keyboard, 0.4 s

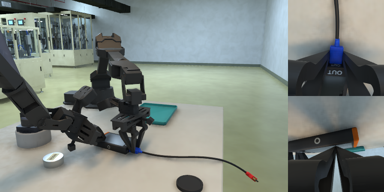R -124 275 621, 56 53 64, -72 -6 69, 0. L -31 295 589, 0 100 -2, -47 -1 -88, 19. Camera 309, 0 24 97, 100 1 0

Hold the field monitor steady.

R> d18 s11 e2 L> a32 s7 i1 e4 j1 x5
